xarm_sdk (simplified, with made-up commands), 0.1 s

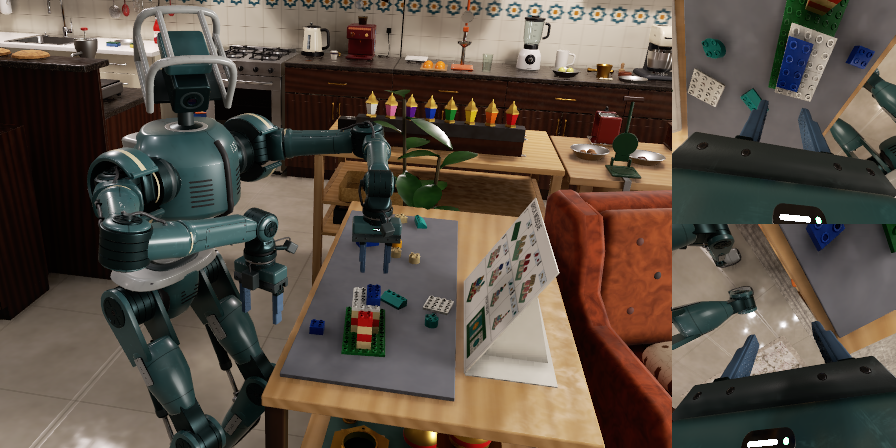R 354 -130 86, 0 0 -100, 100 0 0, 75. L 496 118 136, 0 0 -100, -86 -51 0, 43. Base. Camera 1107 -1067 811, -48 79 -39, 85 53 3
right.set_servo_cartesian([354.0, -129.5, 86.3, 179.8, -0.2, 89.7])
right.set_gripper_position(577)
left.set_servo_cartesian([496.4, 118.5, 136.5, -179.9, -0.2, -59.6])
left.set_gripper_position(335)
base.move(0.0, 0.0, 0.0)

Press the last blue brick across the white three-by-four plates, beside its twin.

right.set_servo_cartesian([353.9, -129.5, 86.2, 179.7, -0.1, 89.8])
left.set_servo_cartesian([465.7, 167.7, 133.7, -180.2, 0.2, -56.8])
left.set_gripper_position(605)
base.move(0.0, 0.1, 0.0)
